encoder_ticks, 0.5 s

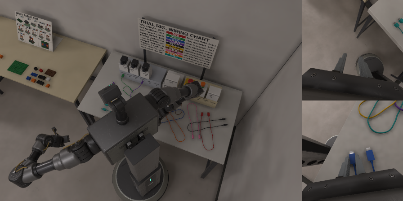R joints -9 62 -67 115 -5 -23 18, 166 -267 20, 19 46 -87, 92 -38 0, 17. L joints 47 69 -71 131 -60 -36 112, 392 340 210, 34 -16 -93, -42 -91 0, 36. Torso joints 925. Base. Camera -463 193 1874, 38 -29 -88, -62 -79 -1
1942,2753,1289,3354,1996,1781,2247,17,2584,2830,1239,3542,1361,1643,3321,36,925,0,0,2048

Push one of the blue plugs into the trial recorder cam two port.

1913,2807,1314,3418,2055,1820,2283,0,2584,2830,1239,3542,1361,1643,3321,36,925,0,0,2048
